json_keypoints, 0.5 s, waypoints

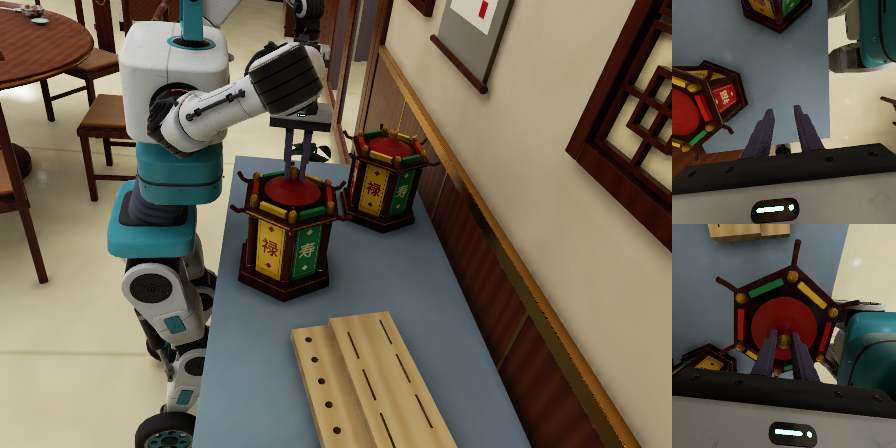R 294 -161 290, 0 0 -100, -99 15 0, 23. L 350 150 328, 0 0 -100, -99 13 0, 35. Base. Camera 98 -1100 834, 26 78 -57, 97 -22 15
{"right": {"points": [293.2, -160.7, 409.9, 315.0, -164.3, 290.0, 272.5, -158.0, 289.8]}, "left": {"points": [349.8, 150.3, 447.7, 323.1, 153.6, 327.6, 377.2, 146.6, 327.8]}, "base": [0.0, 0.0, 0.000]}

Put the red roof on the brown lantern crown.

{"right": {"points": [294.3, -161.0, 399.6, 304.8, -162.9, 279.7, 284.9, -160.0, 279.6]}, "left": {"points": [349.6, 150.5, 447.8, 323.0, 153.8, 327.7, 377.0, 146.8, 327.9]}}
